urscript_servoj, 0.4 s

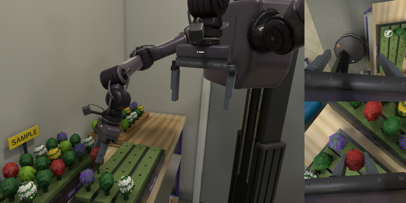R joints 67 15 -85 76 -63 -37 126, 565 11 161, 37 9 -92, 23 -97 0, 36. L joints 157 62 -135 138 -83 31 -159, 332 260 417, 0 0 -100, 72 -70 0, 110. Torso joints 837. Base. Camera 566 690 546, -26 -93 -28, -96 26 2
servoj([1.1648, 0.2596, -1.4910, 1.3304, -1.1018, -0.6381, 2.1989]) # right
rq_move(171) # right
servoj([2.7464, 1.0881, -2.3536, 2.4007, -1.4434, 0.5381, -2.7666]) # left
rq_move(0) # left
set_torso([0.837])
set_base([0.000, 0.000, 0.0000])

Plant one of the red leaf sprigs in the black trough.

servoj([1.1555, 0.2564, -1.4985, 1.3154, -1.0791, -0.6372, 2.1811]) # right
rq_move(179) # right
servoj([2.7462, 1.0893, -2.3547, 2.3996, -1.4441, 0.5373, -2.7690]) # left
set_base([0.000, 0.000, 0.0001])
